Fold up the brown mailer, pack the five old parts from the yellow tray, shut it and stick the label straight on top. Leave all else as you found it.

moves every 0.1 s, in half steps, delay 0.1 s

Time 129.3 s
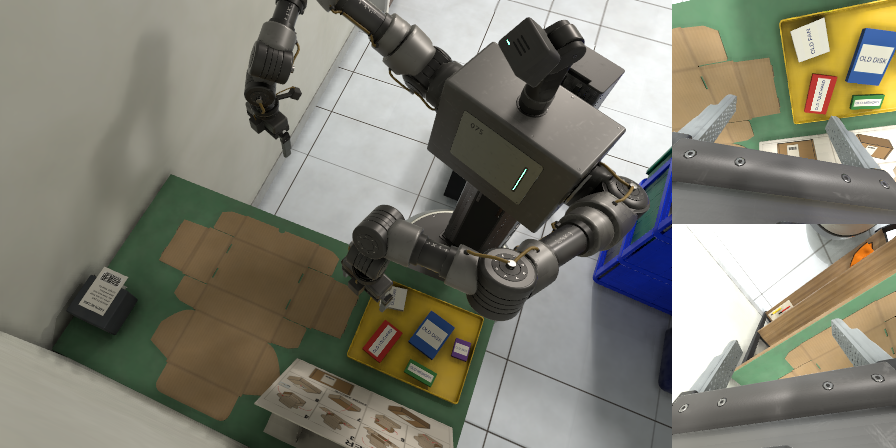C564 R457777446500600500569500428110e483685498 L516786343500600500569500428110e571709320

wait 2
R499498503498498501500
R500496504496492502500
R500494509492488501500e514500527
R498492512488484503500e518500536
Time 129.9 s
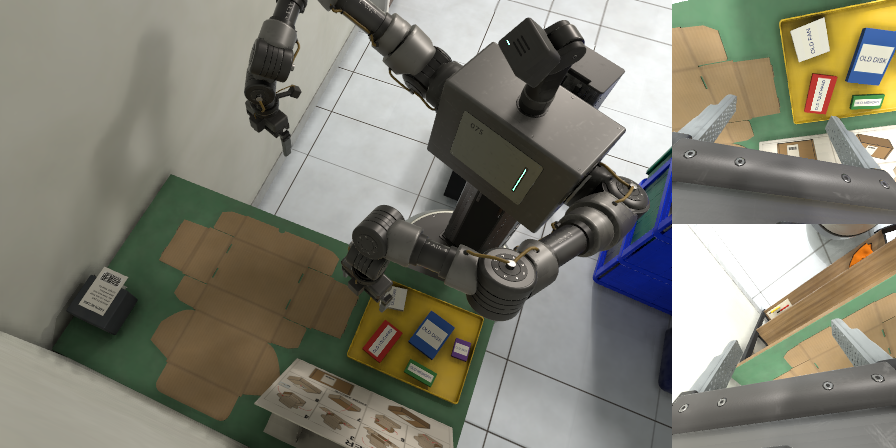C564 R457776447500600497572498431110e484685501 L516786343500600500569500428110e571709320

R498490512485478505500e522504545
R500492511483472505500e523512553
R502492510479468507500e527518558
R504492505475464509500e530524563
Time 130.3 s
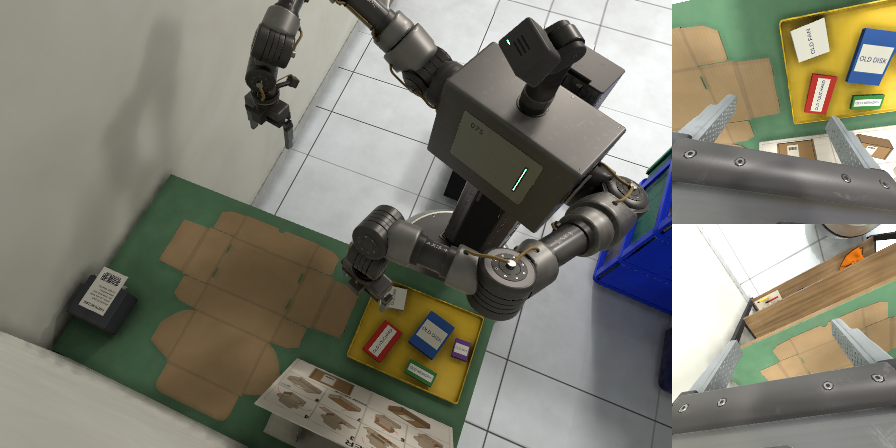C564 R457774449498599485584493446110e488687512 L516786343500600500569500428110e571709320

R508494499474462509500e528530564
R512496493471458513500e528538564
R513496484469454518500e526546561
R515496474468450521500e522554556
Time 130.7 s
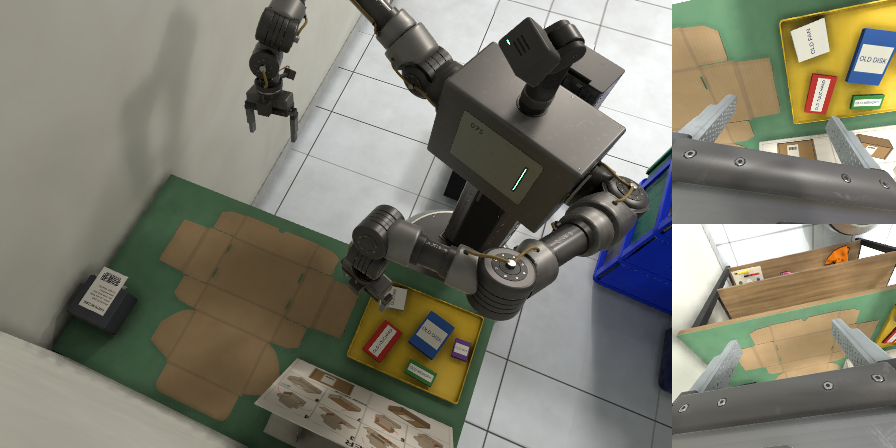C564 R459773448497593464596493474110e494695525 L516786343500600500569500428110e571709320

R518496466468450522500e516558547
R520494456467450523500
R524490450465452526500
R524486446466454528500e503560527
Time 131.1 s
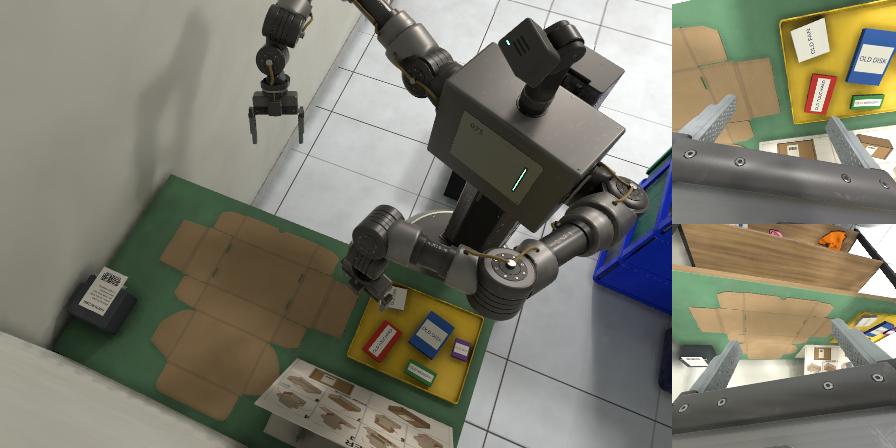C564 R463772440499582442599507510110e496707533 L516786343500600500569500428110e571709320

R526482445469454529500e496558517
R526480445472458530500e493552509
R525480448473462529500e492548508
R525480452474468526500e493542503
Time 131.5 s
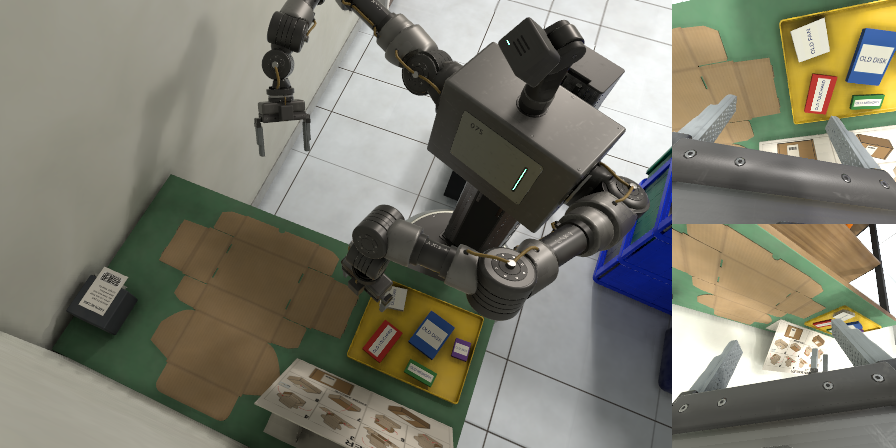C564 R468768429504568427588532534110e495718536 L516786343500600500569500428110e571709320

R522480460479472522500e491532500
R520482465484478518500e490524498
R515486474487484515500e494518496
R510490483491490510500e497510497
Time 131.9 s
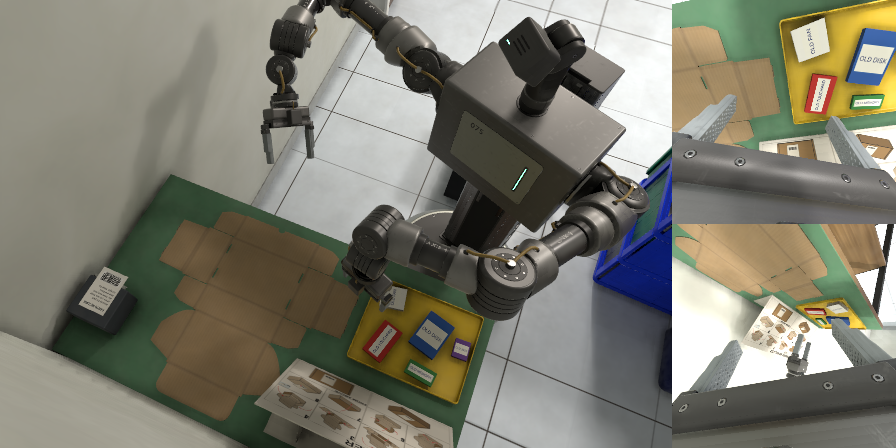C564 R472765422508559420577548543110e494723536 L516786343500600500569500428110e571709320

R506494493e498506496
R503498497498498501500
hold
R500500500
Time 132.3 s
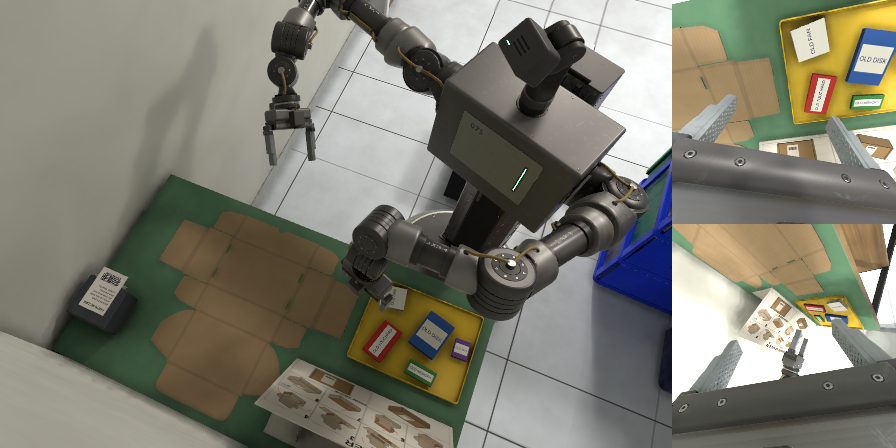C564 R473764421509557419574550544110e493724535 L516786343500600500569500428110e571709320

hold
hold
R502502499
R503504492498496501500
R506510484497490503500
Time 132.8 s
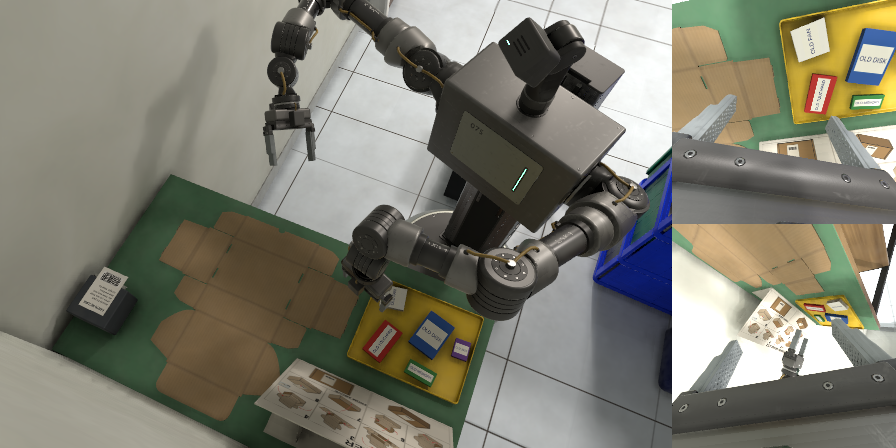C564 R473765420510557418574551544110e493725535 L516786343500600500569500428110e571709320

R509516474496486506500
R515522465496480506500
R521524454495474509500
R529526442494468511500e449558448
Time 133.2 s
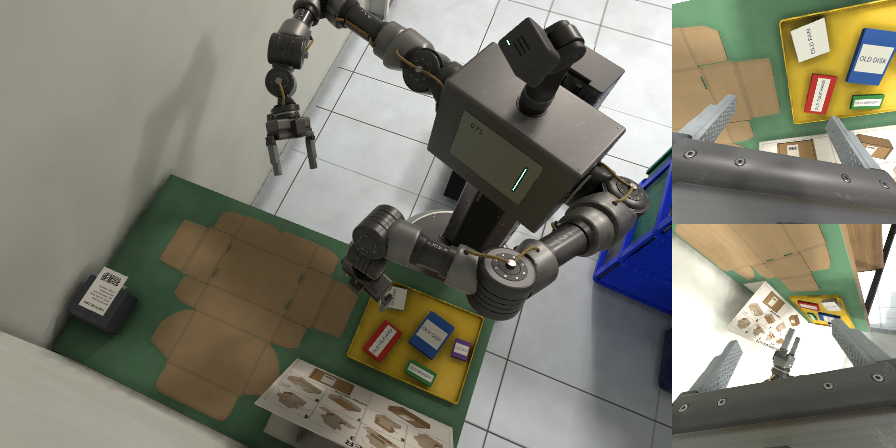C564 R476769414518555419565555552110e487733530 L516786343500600500569500428110e571709320

R538526431494462516500e444550433
R547524423494454520500e440538417
R557524416495448524500e437530401
R565522413495444528500e435516385
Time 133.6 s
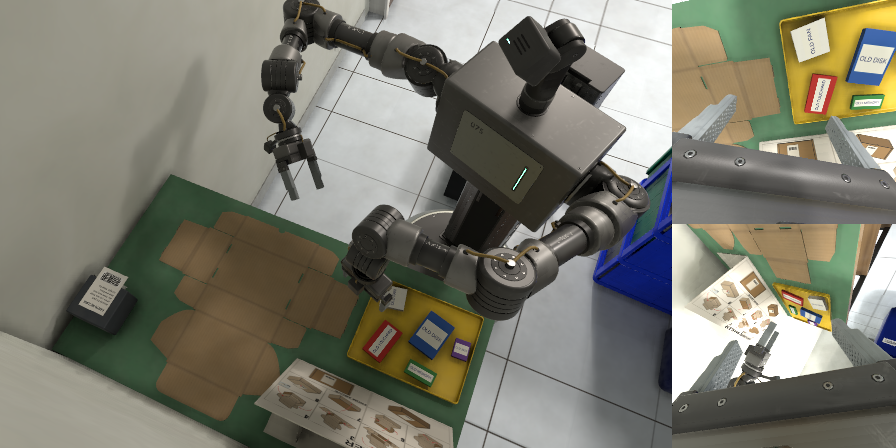C564 R486774399536555424538565565110e475742513 L516786343500600500569500428110e571709320

R570518415496440532500e437498370
R572516421499436538500e446480362
R568516431501434543500e453456357
R564514442503432547500e466436356
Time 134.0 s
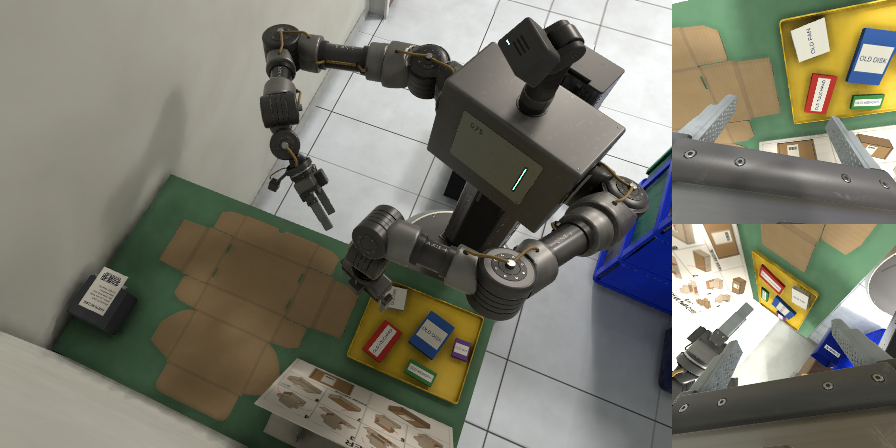C564 R500778383551565443489570571110e464738485 L516786343500600500569500428110e571709320

R552512454506432550500e482416357
R538510466507434551500e498404366
R521508478511438554500e515394374
R505502487512442554500e527394386
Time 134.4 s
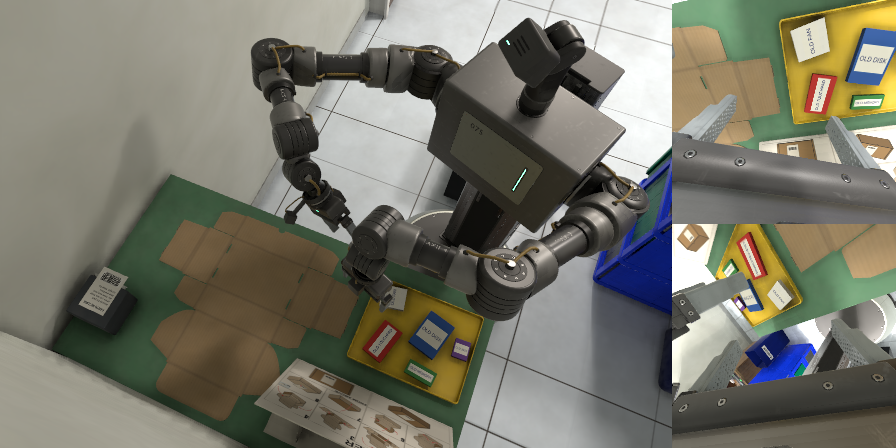C564 R508780375544584469436554555110e464720458 L516786343500600500569500428110e571709320

R491496493515448550500e539396398
R480490498516454547500e546400415
R473484503517462543500e550408428
R471480504515468539500e549420442
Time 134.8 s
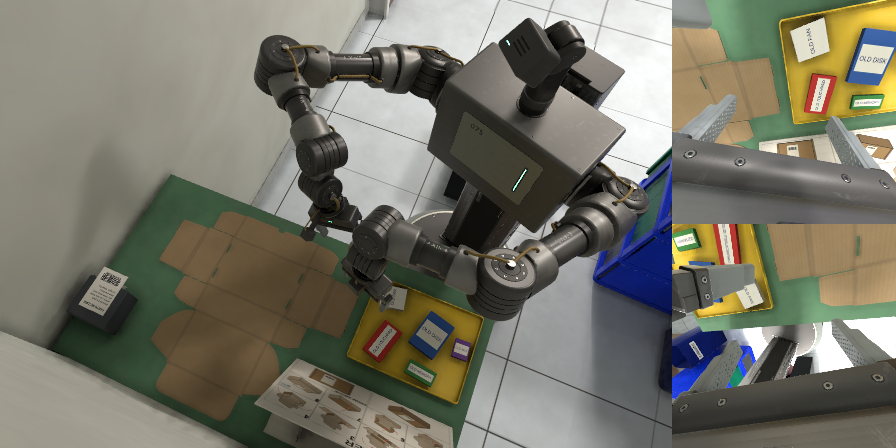C564 R505779375520597490408522533110e473700440 L516786343500600500569500428110e571709320

R472480506514474533500e545434454
R476480504511482526500e539448465
R482484504508488518500e528464479
R488490503505492511500e519478488
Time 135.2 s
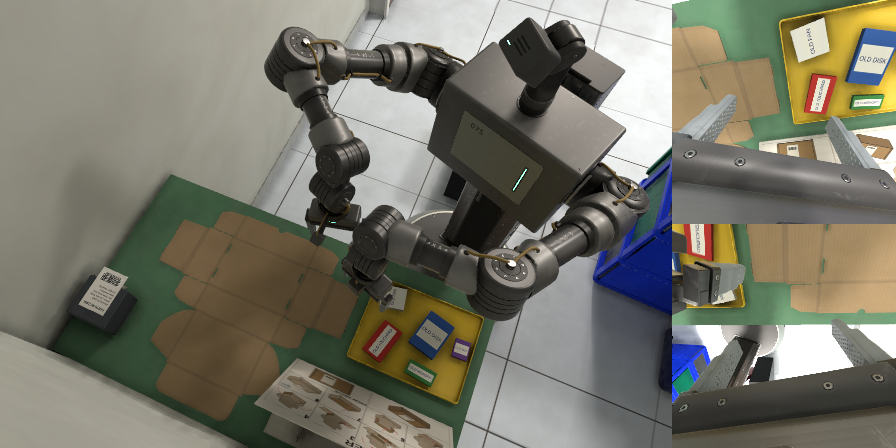C564 R500775375502600499402502520110e481689433 L516786343500600500569500428110e571709320

hold
hold
hold
L515498504503516497500e506482499
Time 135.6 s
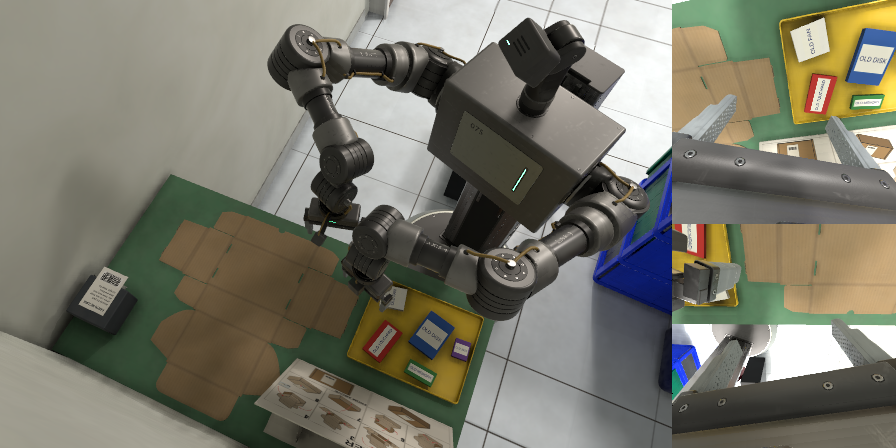C564 R499774376500600500402500518110e482688433 L516786343500600500569500428110e571709320

L531498511506536493500e512462502
L558496527508560492500e526442495
L582500543508578494500e534444487
L598506555506586498500e534462479
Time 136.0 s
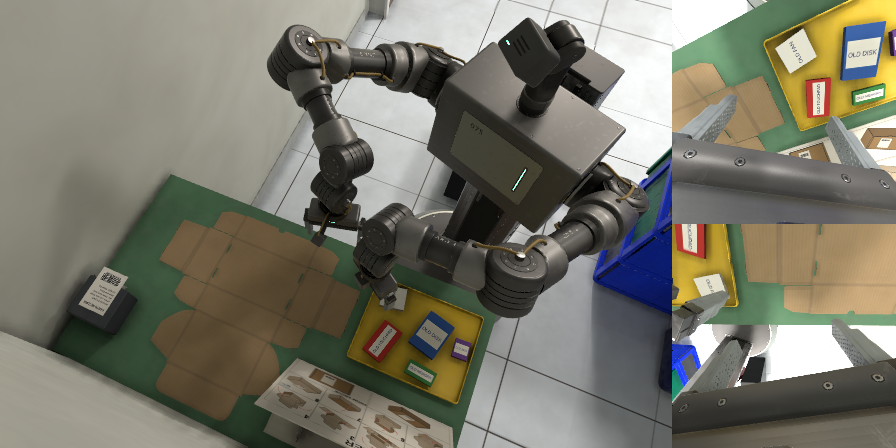C564 R499775375500600500402500518110e482688432 L526786348505600503538501407110e576699319

L600512559504584505500e530480474
L600514559501584508500
L596512556500580509500
L581506546499566507500
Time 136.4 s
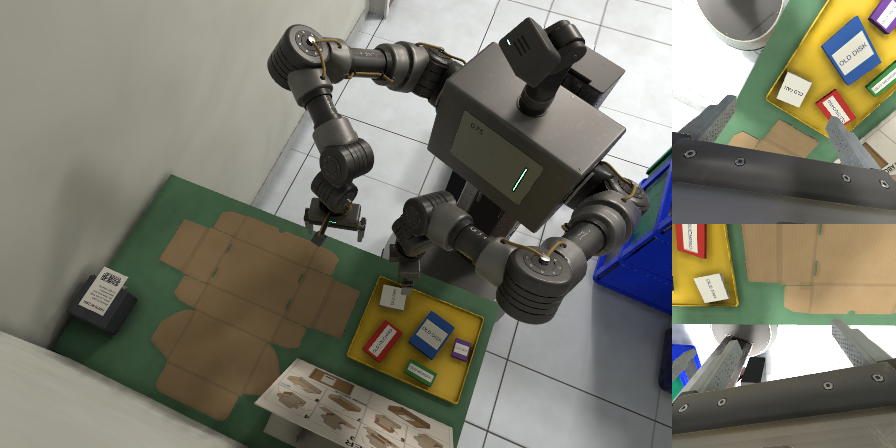C564 R499774375500600500402500518110e481688432 L546788360502600501480502402110e581696315

L557498532498546505500
L529496516499524503500
hold
hold
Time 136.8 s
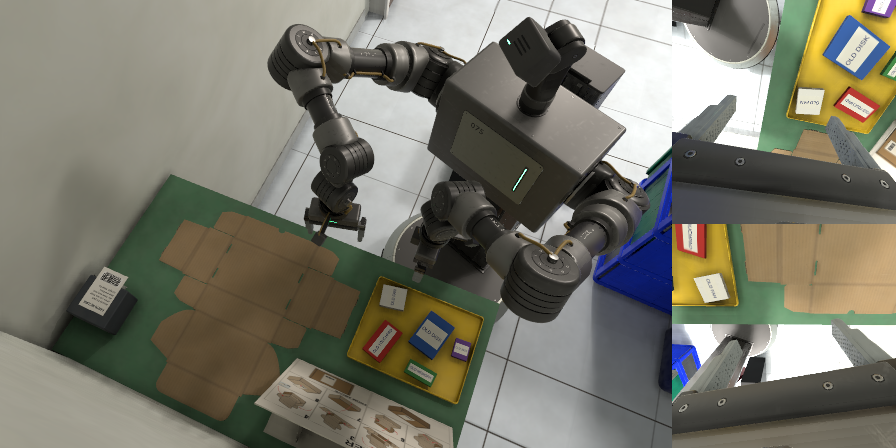C564 R499774376500600500402500518110e481688432 L554788364500600500459500409110e582694315

L500500500
hold
B500500498
B500500492
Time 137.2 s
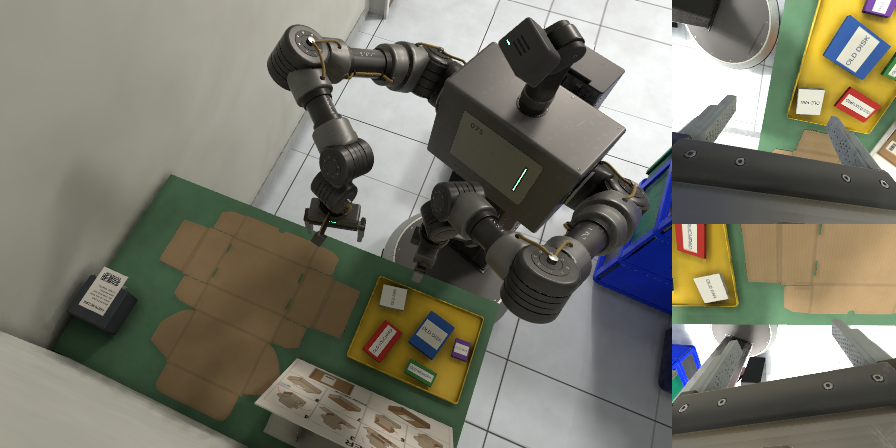C564 R499774376500600500402500518110e482688433 L554788364500600500459500409110e582694315

B500500483
B500500473
R497500503 L497500503 B500500465
B500500456
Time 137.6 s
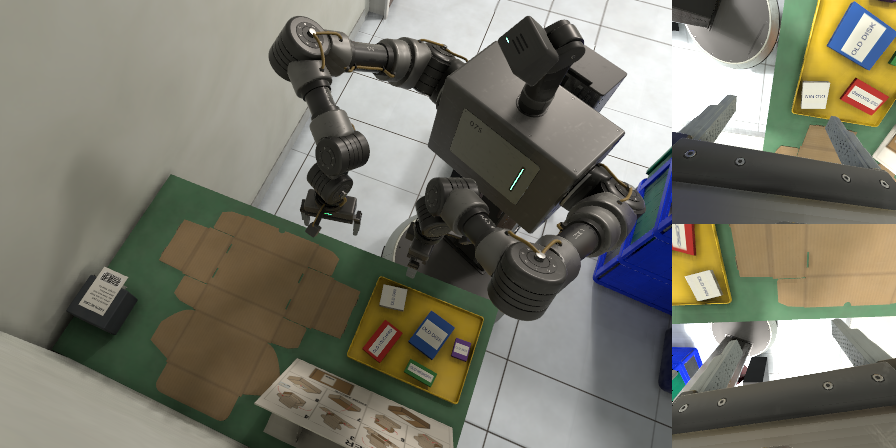C564 R495774384500600500403500525110e482688442 L549788369500600500453500412110e574694318

B500500449
B500500443
R501500502 B500500436
L501500502 B500500430
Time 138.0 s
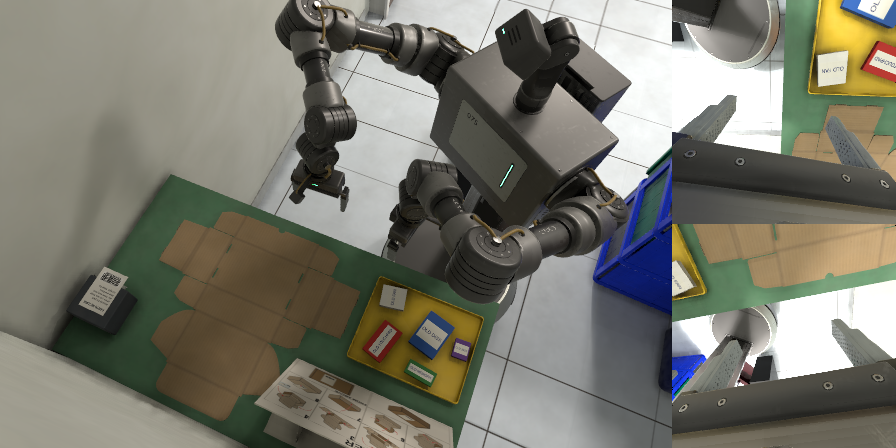C564 R489774405500600500409500541110e486688465 L540788381500600500439500421110e555694327

B500500425
B500500423
B500500420
B500500417
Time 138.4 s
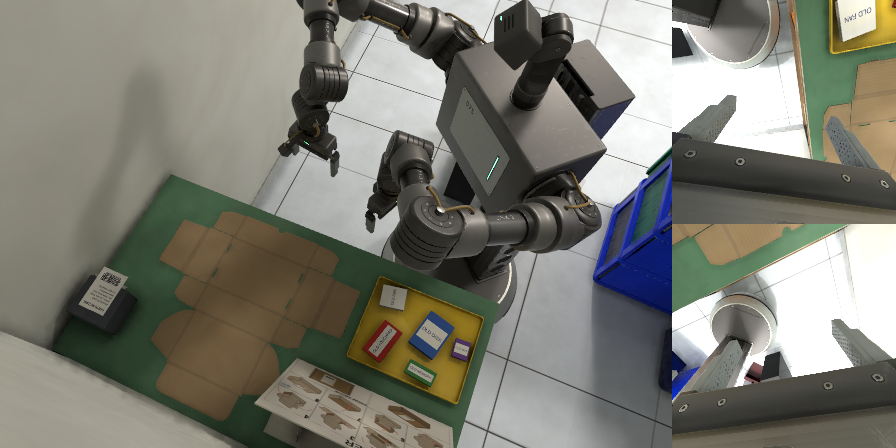C564 R486775435500600500421500561110e497688493 L530788400500600500422500437110e533694343

R503498501500502500500 B500500417
B500500418
B500500419
R500500500 B500500422
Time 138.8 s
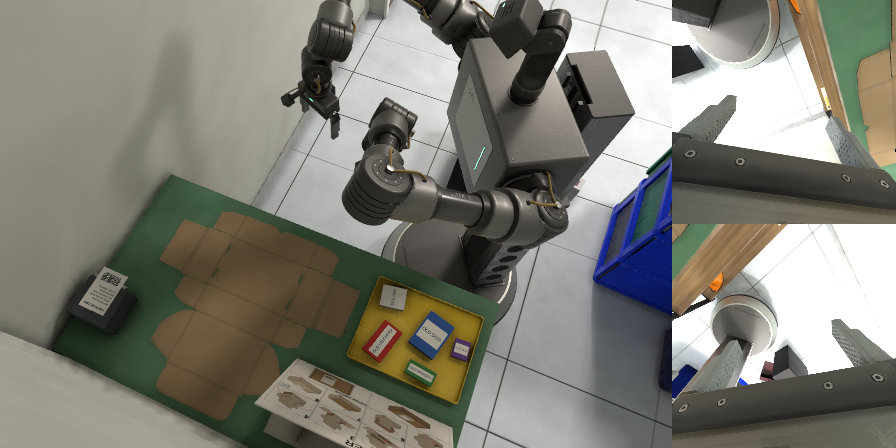C564 R491774466500600500439500579110e516688520 L525788421500600500409500458110e514694366

B500500424
B500500429
B500500434
B500500441
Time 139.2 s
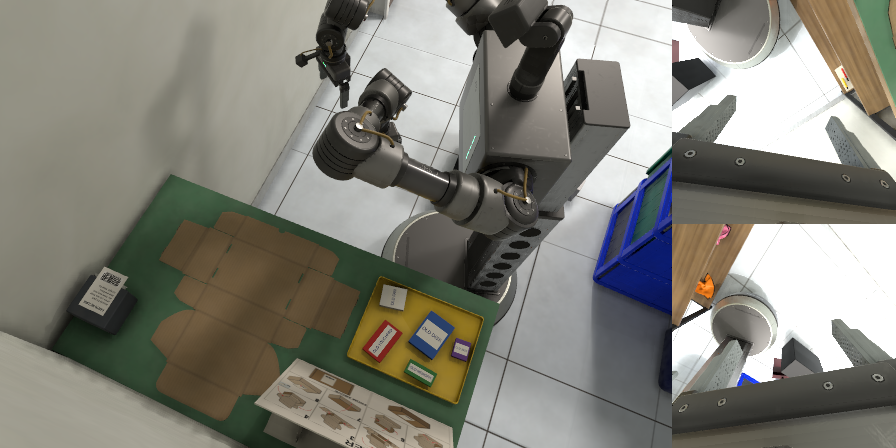C564 R501775492500600500457500590110e537688540 L525788441500600500402500479110e502694389

B500500448
B500500455
R498500496 B500500463
L499500498 B500500472
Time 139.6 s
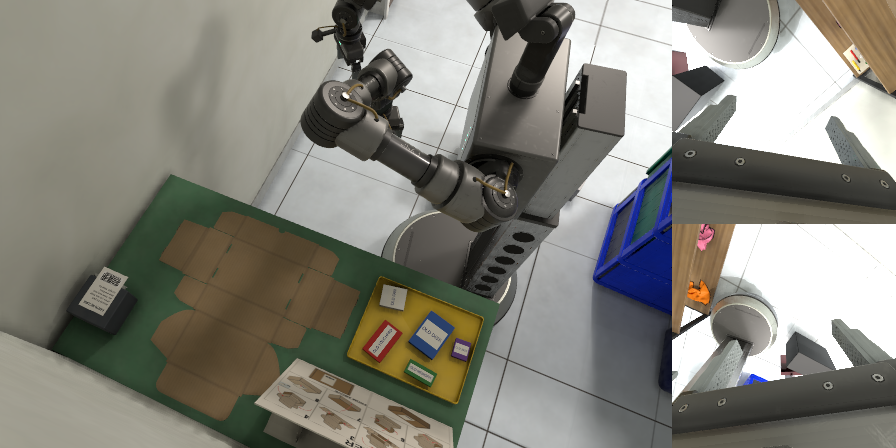C564 R511775507500600500470500595110e553688549 L527788453500600500400500492110e497694405

R499500498500498500500 B500500481
R499498498 B500500490
R498498496 B504500497
B517500500
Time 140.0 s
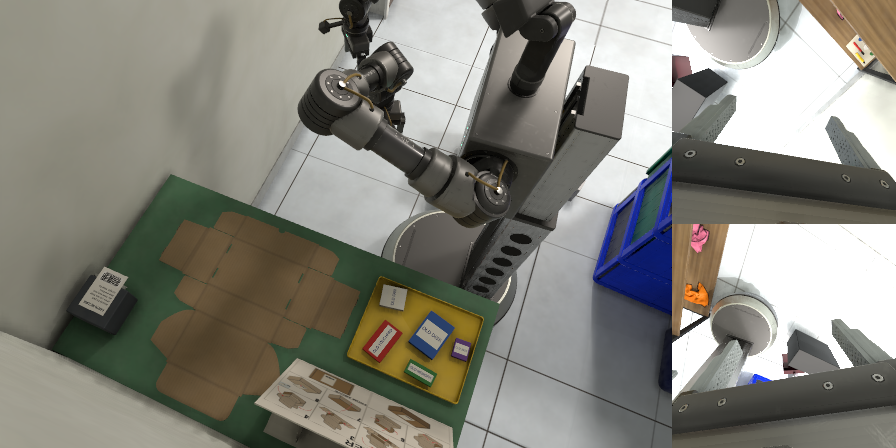C564 R514774511500600500473500596110e557688552 L528788456500600500400500496110e496694410

L497500499 B532500501
B544500501
B547500500
B540500500
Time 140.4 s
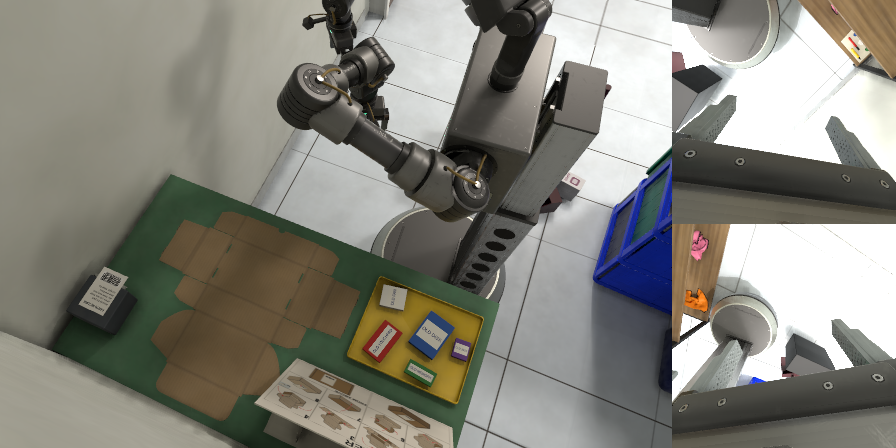C564 R497775517500600500473500596110e541688557 L512788462500600500400500496110e481694415

L506498498 B527500500
hold
B502500500
B501500500
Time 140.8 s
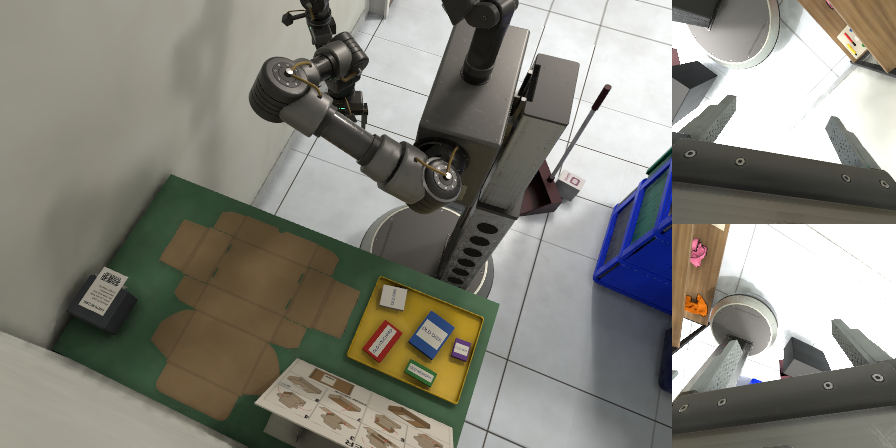C564 R491775519500600500473500596110e535688560 L505788464500600500400500496110e474694418

B502500500
B503500500
B504500500
B505500500
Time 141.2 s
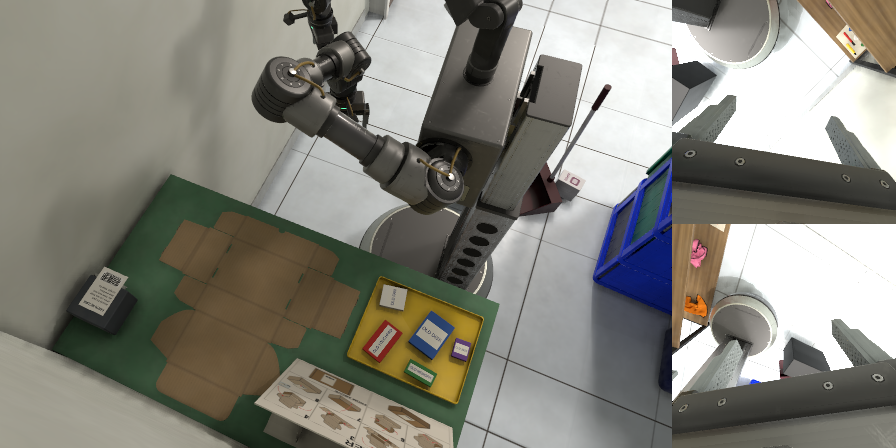C564 R489775519500600500473500596110e533688560 L504788465500600500400500496110e473694418

B506500500
B507500500
B508500500
B508500500
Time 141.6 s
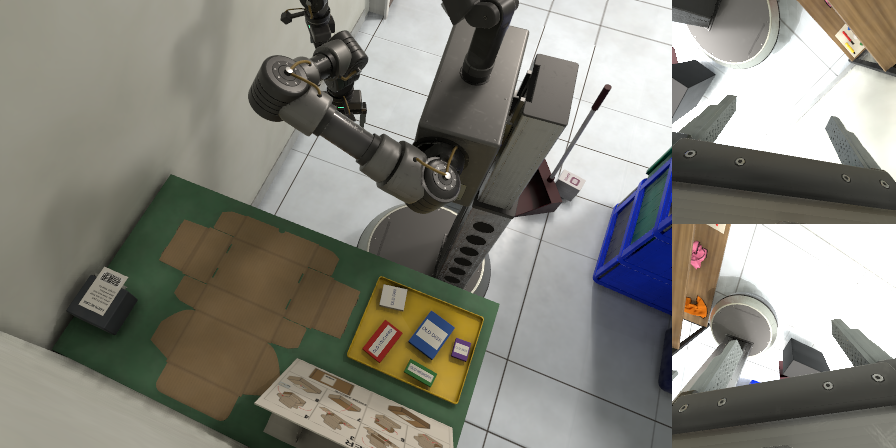C564 R487774520500600500473500596110e531688561 L502788466500600500400500496110e470694419

B509500500
B509500500
B510500500
B510500500
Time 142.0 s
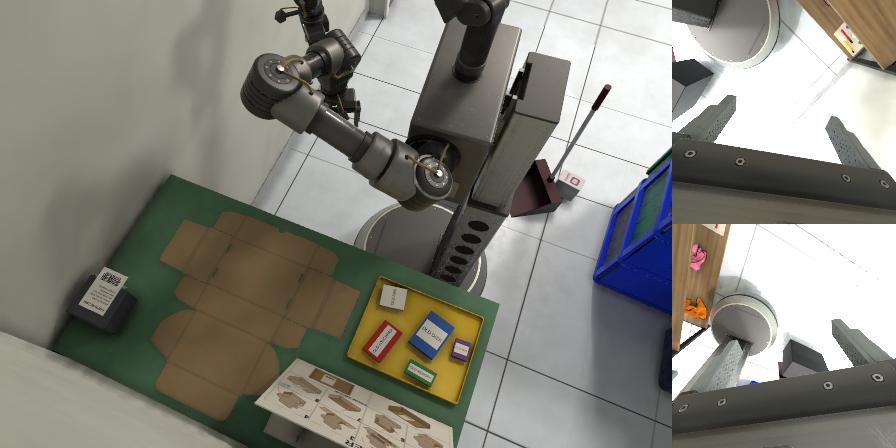C564 R484774521500600500473500596110e527688562 L498788467500600500400500496110e466694420

B511500500
B511500500
B511500500
B510500500
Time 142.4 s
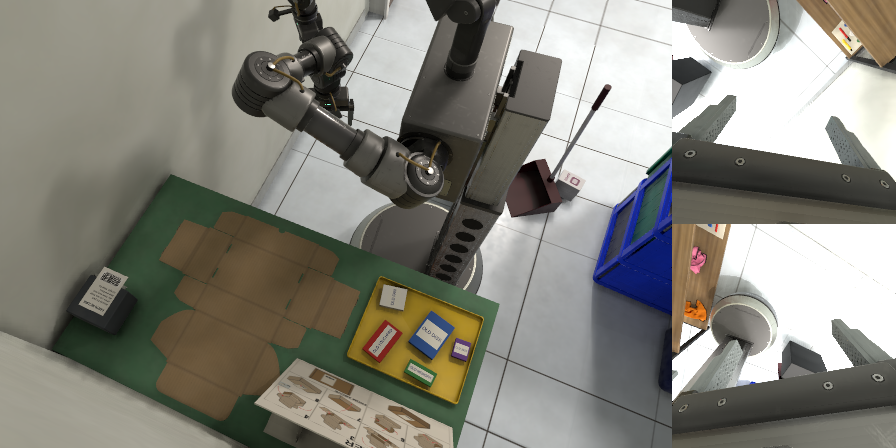C564 R479774523500600500473500596110e523688564 L494788469500600500400500496110e462694422

B511500500
B511500500
B511500500
B510500500
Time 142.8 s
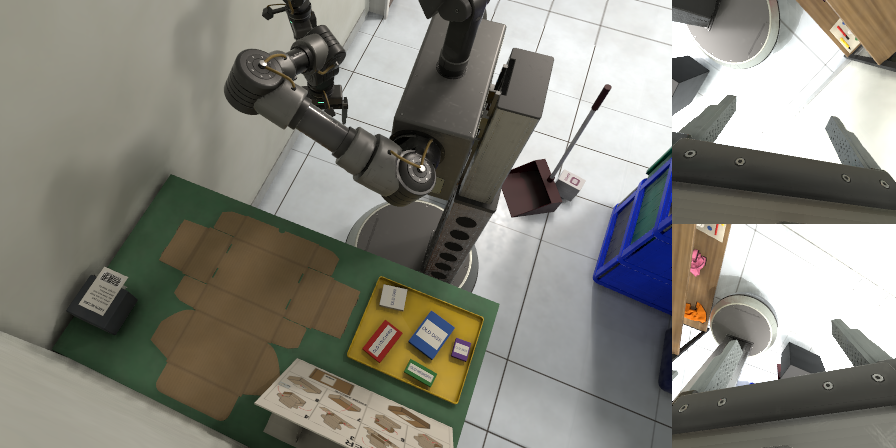C564 R475774525500600500473500596110e518688566 L489788470500600500400500496110e458694424

B510500500
B509500500
B509500500
B509500500
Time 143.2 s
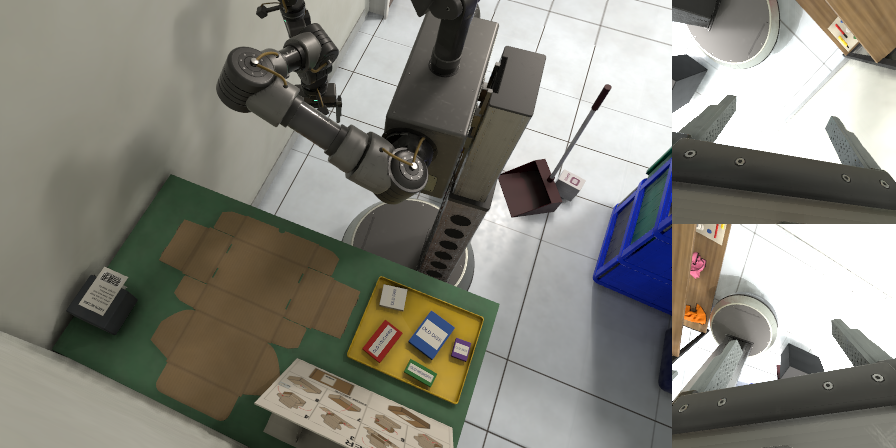C564 R471774526500600500473500596110e514688567 L486788472500600500400500496110e454694425

B508500500
B507500500
B506500499
B505500499
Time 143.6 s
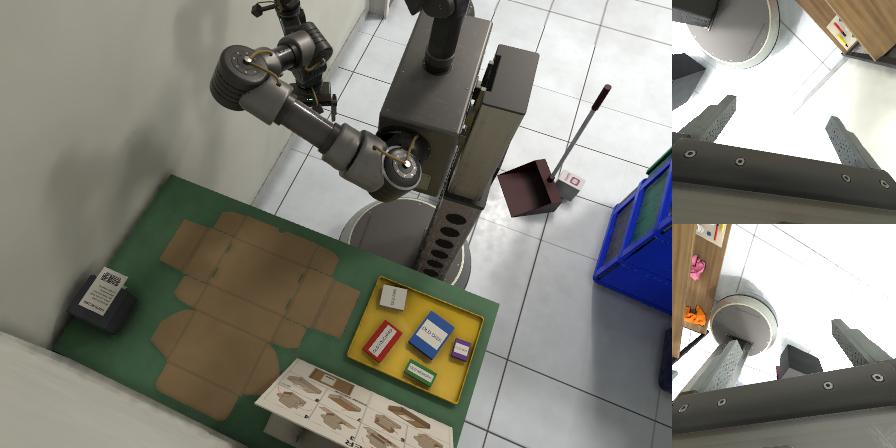C564 R468774527500600500473500596110e512688568 L482788473500600500400500496110e451694426

B505500500
B504500500
B503500500
hold
